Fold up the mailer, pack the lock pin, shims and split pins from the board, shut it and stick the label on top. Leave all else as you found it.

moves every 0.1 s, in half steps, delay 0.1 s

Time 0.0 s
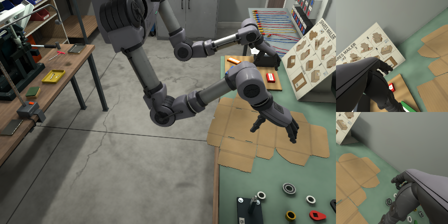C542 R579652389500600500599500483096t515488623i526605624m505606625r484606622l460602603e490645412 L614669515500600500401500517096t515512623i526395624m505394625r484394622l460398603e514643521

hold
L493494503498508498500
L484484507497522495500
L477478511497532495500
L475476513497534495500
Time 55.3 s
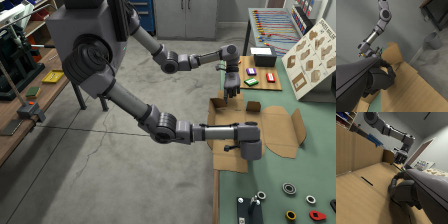C542 R568708430505593537513462592000t533578594i526610621m505540564r489537559l473536554e488658403 L570700493518594470532523592000t533422595i527389621m505460564r489463559l473464555e493662526

L501428535499496496500
L501408515
L499410504
Ri498478506 L496444499
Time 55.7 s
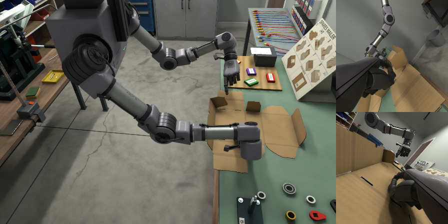C542 R568708430505593537514462592000t533578594i526610621m505540564r489537559l473536554e488658403 L571685498521593470531523592000t533422595i526390621m505460564r489463559l473464555e493661531

L496480499
Rt500499502
hold
Ri498479505
hold
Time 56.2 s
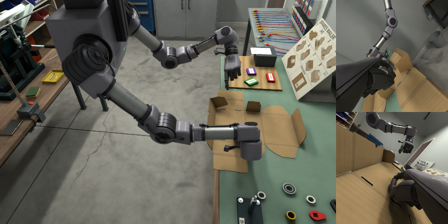C542 R568708430506593537513462592000t533578595i526611622m505540564r489537559l473536554e488658403 L571680498521593470531523592000t533422595i526390621m505460564r489463559l473464555e494660532

Lt501499500i500498499m500500501
Lt509494497i501491495m500503515r500502506l500500501
Lt518487494i502478487m500480551r500495537l501502514
Lt519482487i503476483m500425557r497452561l497481543
Lt513481482i502483486m500393522r492403538l487435542
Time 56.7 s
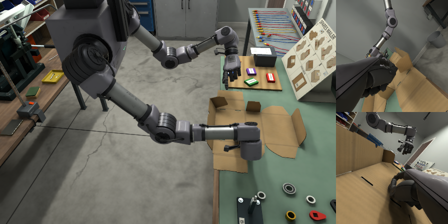C542 R568708430506593537513462592000t533578595i526610622m505540564r489537559l473536554e488658403 L571680498521593470531523592000t548413591i528373612m505454603r489464585l474466565e494660532

Lt505488487i501492492m500416490r492406502l483419515
Rt500498501 Lt501494494i501493493m500463481l487438487
Ri498480504 Lt501500500i500499500m500492494l494474484
Lt500509506i497521518m500519511r501505503l499494495
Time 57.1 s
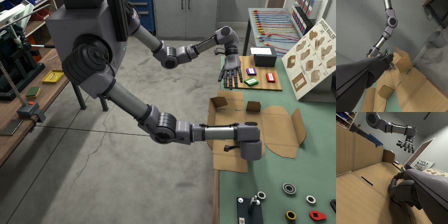C542 R568708430506593537513462592000t533578595i526610621m505540564r489537559l473536554e488658403 L571680498521593470531523592027t558398576i530359599m505354609r481363605l457383591e494660532

Ri498479504 Lt494522512i494554530m500567514r504543516l504520512
Lt484535511i492575522m500594481r508585497l513561511
Lt471543502i493569506m500573454r507582460l515574483
Lt471536494m500531456r503547451l510553461
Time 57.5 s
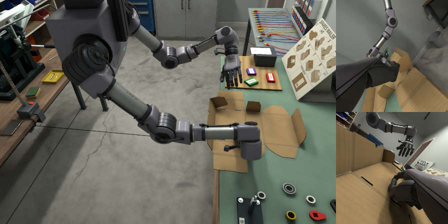C542 R568708430505593537514462592000t533578594i526610621m505540564r489537559l473536554e488658403 L571680498521593470531523592000t546426588i523427629m505442608r487433613l466427603e494660532

Ri498478505 Lt482520494m500506480l504520464
Lt492508495i500499500m500501494r500502492
Lt493504495i500495501m500500498r500500494l500500494
R492510498 L494506480501498504500t494504496i501493503
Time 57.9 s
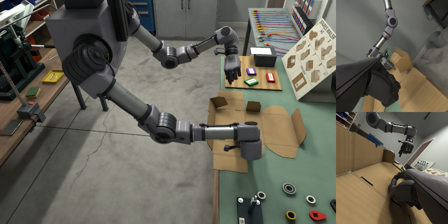C542 R568708430505593537514463592000t533578594i526610621m505540564r489537559l473536554e488658403 L571680498521593470531523592000t530452587i520462621m505456575r489460571l473463561e494660532

R493492503 L491518445501496513500m500500499l500500499
R485468495492500498500t500500501i498479505 L487526415500496520500t494504495i501490504
R472450478491502494500t500501499i498483503 L488528405499496522500t495505496
R453442463492502490500i499495501 L491526406502494521500t495505496
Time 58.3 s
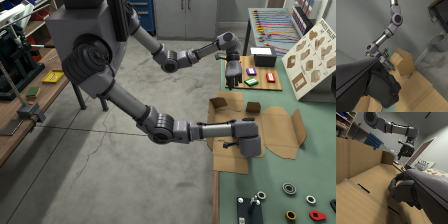C542 R566704429506594535514465593000t533577596i525591626m505540564r489537559l473536554e486660404 L569684487512595470527526593000t530454586i519465619m505456574r489460566l473462560e495661524

R434446453493502486500i501513497 L493524409502492521500t495505496i501487505
R421456446493502486500i502520496 L493524409500494520500
R415460447493504484500 L489528410500494520500t496504497i501486506
R412464451493502484500i501509498 L482534421500492518500
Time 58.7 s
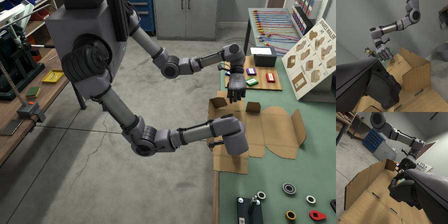C542 R553693420516594529513469594000t533577595i526605623m505540564r489537559l473536554e471669398 L567689467498596471518529594000t530456585i519465619m505456574r489460566l473462560e496659508

R408468452493502484500 L473538433501492516500t496504497
R408482454493502484500 L475540456499496512500
R406498451492504480500 L486540479499498506500t496505496
R426524453490504478500 L497540497i501485506
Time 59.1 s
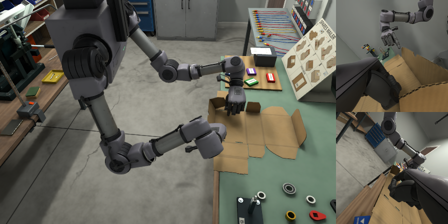C542 R535688409529593523511473596000t533577595i526610622m505540564r489537559l473536554e449673383 L562697455489595470511531594000t531457584i519465619m505456574r489460566l473462560e494658499

R454556455490504478500 L500540502
R490574463494502482500 L502530502t498502499
R515576470495502487500 L503522503t499502499i500496501
R523556480496502491500 Lt499501499
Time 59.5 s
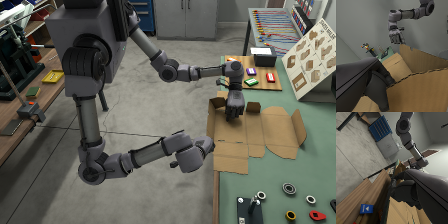C542 R529699401542589517510477597000t533577595i526610622m505540564r489537559l473536554e429670371 L562701455489595469511532594000t526459581i520455624m505456574r489460566l473462560e494658499

R512528490 Lt499500499
R503506497 Lt498500499
Lt498499499
Li500498501
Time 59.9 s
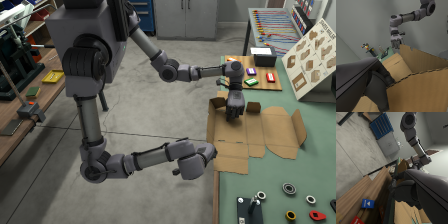C542 R531704399545588516510478597000t533577595i526610622m505540564r489537559l473536554e430671373 L562701455489594469511532594000t525458581i520455623m505456574r489460566l473462560e494658499

hold
Li500497501
R500496498 Lt498499499i500496502
hold
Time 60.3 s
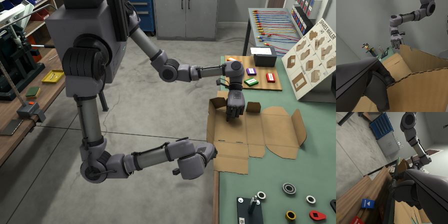C542 R531704399545588516510478597000t533577595i526610622m505540564r489537559l473536554e430671373 L562701455489594469511532594000t524458581i520454624m505456574r489460566l473462560e494658500

Lt498499499
R500500498
Lt499499500i500496502
R503498497 Li500495502
R511494488 Li500497501
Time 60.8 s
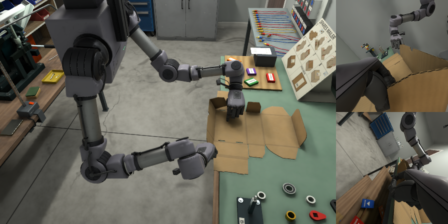C542 R531704399545588516510478597000t533577595i526610622m505540564r489537559l473536554e430671373 L562701455489595469511532594000t521456580i520453625m505456574r489460566l473462560e494658500

R521490480500498500500 L498522498
R531486480500496502500
R537484488501496506500 Li500499500
R542484497500496508500 Li500497501
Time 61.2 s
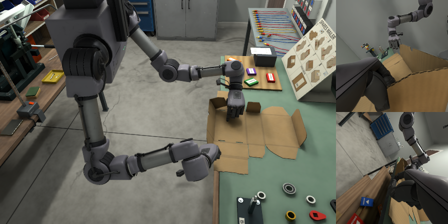C542 R535702396544588516509478597000t533577595i526610622m505540564r489537559l473536554e435670371 L562701455489594469511532594000t521456581i520453624m505456574r489460566l473462560e494658500

R545488501500496508500
R555492510502494509500i500500499 Li500495502
R563494520502494511500 Li500496502
R560496535501494513500 Li500497501
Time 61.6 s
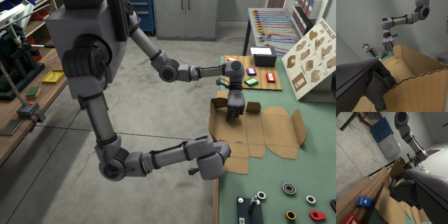C542 R544700397538591519506477597000t533577595i526610621m505540564r489537559l473536554e448670375 L562701455489595469511532594000t521456581i520453624m505456574r489460566l473462560e494658500

R549500547501492515500 Li500499501
R535502557501488516500i500499500
R523502562500484520500i500499500
R509504565499482522500i500501500 Li500497501
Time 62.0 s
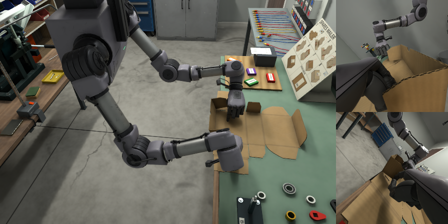C542 R555700408526594523501476597000t533577595i526608621m505540564r489537559l473536554e470668391 L562701455489595469511532594000t521456581i520454624m505456574r489460566l473462560e494658499

R493506562499480522500
R476508556499480522500i500503500 Li500496501
R468508546500482520500i500502500
R474508527499490512500i500502499 Li500495502
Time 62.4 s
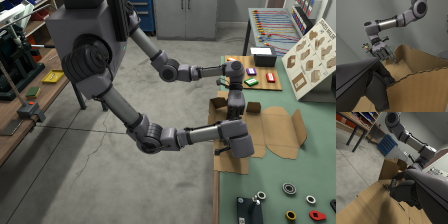C542 R553701419509596525492476597000t533577595i526609622m505540564r489537559l473536554e476666399 L562701455489595469511532594000t521456581i520454624m505456574r489460566l473462560e494658500

Li500497501
Ri500502499 Li500496501
hold
Li500495502
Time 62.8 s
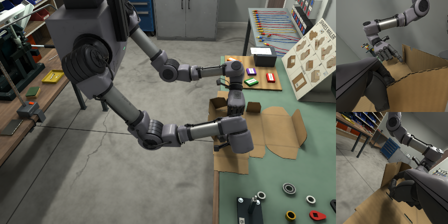C542 R550702423503597525489476596000t533577595i526610621m505540564r489537559l473536554e476666403 L562701455489595469511532594000t521456581i520454624m505456574r489460566l473462560e494658500

hold
R497502497
hold
R497502497i500499500
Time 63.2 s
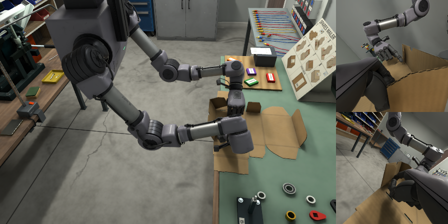C542 R550702423503597525489476596000t533577595i527612621m505540564r489537559l473536554e476666402 L562701456489595469511532594000t521456581i520452625m505456574r489460566l473462560e494658500

Ri500499501 Li500497501
Ri500499501
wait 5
Ri500500499
hold
Ri500499500
hold
hold
hold
R516496471500510490500
R533492442501520478500
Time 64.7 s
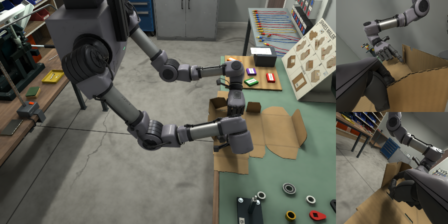C542 R551702421506597525491476597000t533577595i526610621m505540564r489537559l473536554e476666401 L562701456489595469511532594000t521456581i520452625m505456574r489460566l473462560e494658500

R523490419500526471500
R500494414500528471500 Li500498500
R476498423500524473500
R462502439500522473500
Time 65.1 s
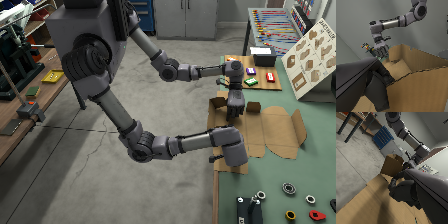C542 R554700407526594522503476597000t533577595i526610621m505540564r489537559l473536554e468668390 L562701455489595469511532594000t521456581i520453624m505456574r489460566l473462560e494658500

R452504465500522471500 Li500497501
R444506484500524469500 Li500497501
R438508493502524470500
R438508495502524470500 Li500497501
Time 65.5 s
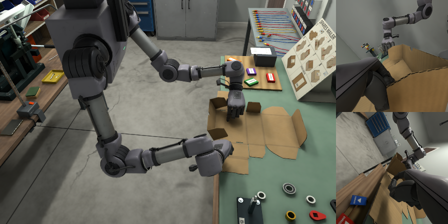C542 R545701400548586516514475596000t533577595i526610621m505540564r489537559l473536554e445672379 L562701455489595469511532594000t521456581i520454624m505456574r489460566l473462560e494658500

R440510495501524467500
R444514496501526467500 Li500496501
R449520497501526467500
R454526496501526467500
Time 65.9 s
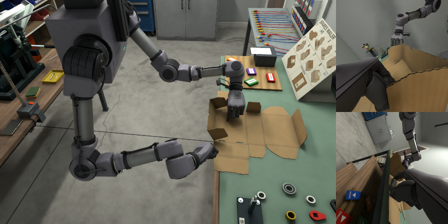C542 R534702398568573506525470592000t533577595i526610621m505540564r489537559l473536554e419671376 L562701455489595469511532594000t521456581i520454624m505456574r489460566l473462560e494658500

R462536494501526465500
R473542492503524468500 Li500495501
R490546490502522474500 Li500494501
R508538490500518480500
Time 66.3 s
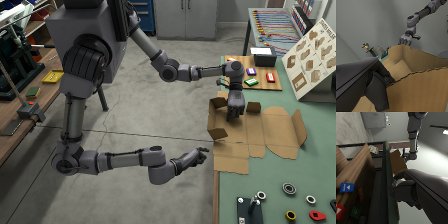C542 R527709397583556494533462586000t533577595i526610621m505540564r489537559l473536554e403668380 L562701455489595469511532594000t521456581i520454624m505456574r489460566l473462560e494658500

R529522490499510487500 Li501493502
R539508490 Li501493502
R530498492 Li501492502
Li501492502
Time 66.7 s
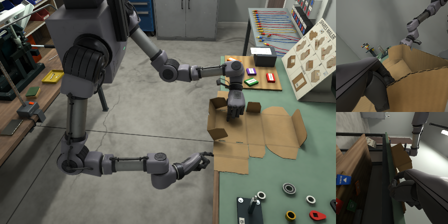C542 R534713395586550488535459584000t533577595i526610621m505540564r489537559l473536554e407670382 L562701455489595469511532594000t521456581i520453624m505456574r489460566l473462560e494658500

Li501491502
Li501491502
Li501490502
R500490498504498501500 Li501490502
R500480498505494503500 Li501489502
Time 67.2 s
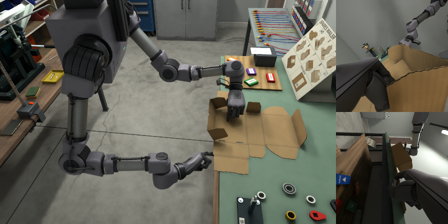C542 R534713395586550488535459584000t533577595i526610621m505540564r489537559l473536554e408671382 L562701456489595469511532594000t521456581i520452625m505456574r489460566l473462560e494658500

R503474497509488506500
R507474495514484509500i500501500
R509476496516480510500 Li501489502
R511476498518480510500
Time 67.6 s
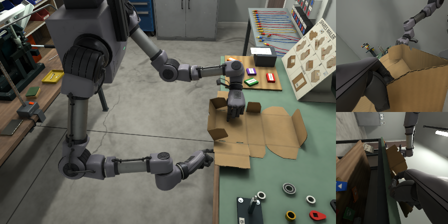C542 R536708395583555502528453584000t533577595i526609622m505540564r489537559l473536554e412669374 L563701456489595469511532594000t521456581i521451625m505456574r489460566l473462560e494658500

R511474504520478512500i500502499
R514472511521476515500
R517474516521476517500i500503499 Li501490502
R517478518521478517500
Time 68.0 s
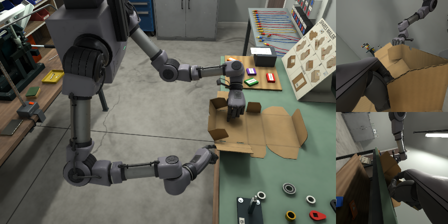C542 R538703398577560521521446581000t533577595i526608622m505540564r489537559l473536554e418667369 L563701456490595469511532594000t521456581i521450625m505456574r489460566l473462560e495658500

R515482524521476517500i500504498
R515486526519478516500i500504498 Li501490502
R508490518512486511500i501505498
hold
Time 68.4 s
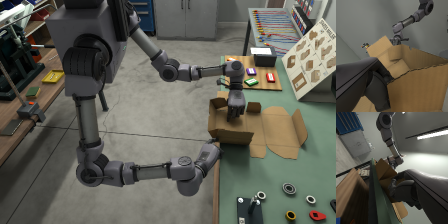C542 R541699404564564541515437576000t533577595i526608622m505540564r489537559l473536554e429669369 L563701456489595469511532594000t521456581i521450625m505456574r489460566l473462560e494658500

Li501490502
Ri501505498 Li501490502
R497502497 Li501490502
R491508486493510494500 Li501490502
R483514476484518486500i500505498 Li501490502
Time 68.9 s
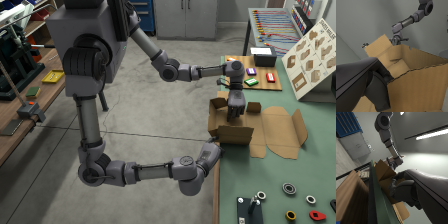C542 R541699404564565542515436576000t533577595i526610621m505540564r489537559l473536554e430669369 L563701456489595469511532594000t521456581i521450625m505456574r489460566l473462560e494658500

R477520473479524483500i500503499 Li501490502
R479522475479526483500 Li501490502
R480524479479526483500i500501500 Li501490502
R475524482479524483500i500499500 Li501490502
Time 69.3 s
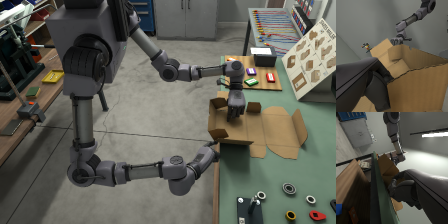C542 R538703398577561520522445581000t533577595i527614620m505540564r489537559l473536554e417668369 L563701456489595469511532594000t521456581i521450625m505456574r489460566l473462560e495658500

R449514489484516488500 Li501490502
R425494496493508496500i500497501
R429458499
R454430503
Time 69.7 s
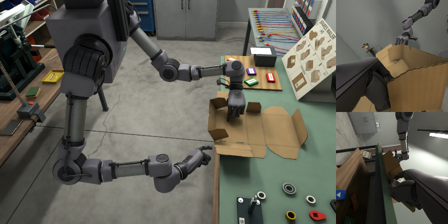C542 R527704396582557507527451583000t533577595i527611621m505540564r489537559l473536554e404661365 L563701456490595469511532594000t521456581i521450626m505456574r489460566l473462560e495658500

R481444502 Li501491502
Li501491502
Li501491502
hold
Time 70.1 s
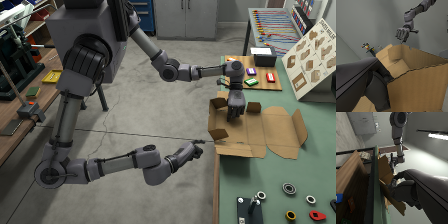C542 R524695397582557507527451583000t533577595i527611621m505540564r489537559l473536554e401657361 L563701456489595469511532594000t521456581i521450625m505456574r489460566l473462560e494658500

hold
R497500497t500494508i500499501m500500501
Rt497473524i500497502m500501503r500501501
Rt491445530i500495503m500501505r500501504l500500502
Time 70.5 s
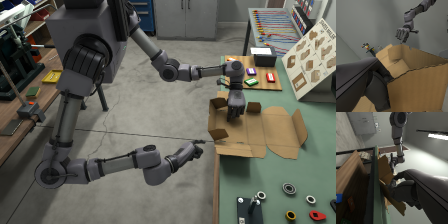C542 R524695397582557507527451583000t533574600i526610622m505540564r489537559l473536554e401657361 L563701456489595469511532594000t521456581i521450625m505456574r489460566l473462560e494658500

Rt486424519m500503508r500501505l500501504 Li501491502
Rt486444507m500502507r500501505
Rt491464497i500498501m500502505r500502504l500501503
Rt496485496
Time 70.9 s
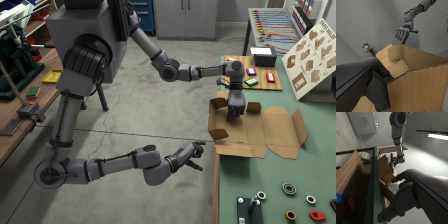C542 R524695397582557507527451583061t518499626i526606624m505543573r489539564l473537558e401657361 L563701456489595469511532594000t521456581i521450625m505456574r489460566l473462560e494658500

Rt498492498
Rt499502500
R515484495500498508500t499508501i499496501
R539462488500494520500t500512501i499493501
